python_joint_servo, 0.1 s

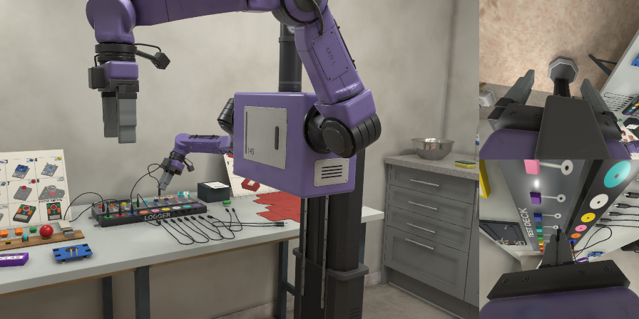R joints 124 137 72 66 -52 -97 -58, 140 -756 107, 54 12 -84, -30 95 -5, 5. L joints 156 0 15 79 22 -93 43, 536 150 429, 0 0 -100, 0 -100 0, 94. Torso joints 832. Base. Camera 722 899 503, -50 -85 -16, -87 50 1
right.servo_j([2.164, 2.385, 1.264, 1.157, -0.911, -1.697, -1.011])
right.gripper.move(0.005)
left.servo_j([2.721, -0.006, 0.266, 1.380, 0.378, -1.617, 0.751])
left.gripper.move(0.094)
torso.move(0.832)
base.move(0.000, 0.000, 0.000)

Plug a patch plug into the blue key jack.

right.servo_j([2.226, 2.385, 1.225, 1.105, -0.950, -1.681, -1.066])
right.gripper.move(0.000)
left.servo_j([2.722, -0.006, 0.266, 1.382, 0.377, -1.615, 0.750])
